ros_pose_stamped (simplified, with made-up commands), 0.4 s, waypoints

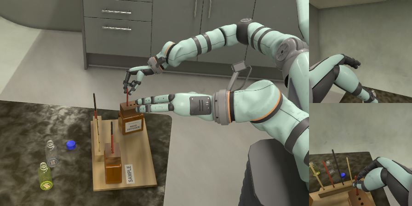R 578 -328 933, 31 66 -68, 91 -42 1, 0, tips 13 32 105, 13 48 106, 5 37 61. L 458 244 1310, 62 -57 -54, -77 -54 -33, 81, tips 13 10 103, 18 -89 104, 3 -89 105. Camera 451 961 1843, 2 -80 -60, -100 -5 3
right_pose: {position: {x: 0.5780, y: -0.3284, z: 0.9327}, orientation: {x: -0.770, y: -0.497, z: -0.340, w: 0.212}}
right_gripper: {position: 0.0000}
right_thumb: {thumb_x: 0.0128, thumb_y: 0.0316, thumb_z: 0.1049}
right_index: {index_x: 0.0134, index_y: 0.0476, index_z: 0.1057}
right_middle: {middle_x: 0.0053, middle_y: 0.0366, middle_z: 0.0608}
left_pose: {position: {x: 0.4584, y: 0.2445, z: 1.3098}, orientation: {x: 0.738, y: -0.472, z: 0.475, w: 0.081}}
left_gripper: {position: 0.0806}
left_thumb: {thumb_x: 0.0127, thumb_y: 0.0103, thumb_z: 0.1033}
left_index: {index_x: 0.0178, index_y: -0.0890, index_z: 0.1043}
left_middle: {middle_x: 0.0034, middle_y: -0.0895, middle_z: 0.1053}

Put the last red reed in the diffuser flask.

right_pose: {position: {x: 0.5781, y: -0.3284, z: 0.9326}, orientation: {x: -0.770, y: -0.497, z: -0.340, w: 0.212}}
right_gripper: {position: 0.0079}
right_thumb: {thumb_x: 0.0127, thumb_y: 0.0232, thumb_z: 0.1048}
right_index: {index_x: 0.0124, index_y: 0.0547, index_z: 0.1056}
right_middle: {middle_x: 0.0053, middle_y: 0.0361, middle_z: 0.0610}
left_pose: {position: {x: 0.4586, y: 0.2443, z: 1.3098}, orientation: {x: 0.738, y: -0.472, z: 0.475, w: 0.081}}
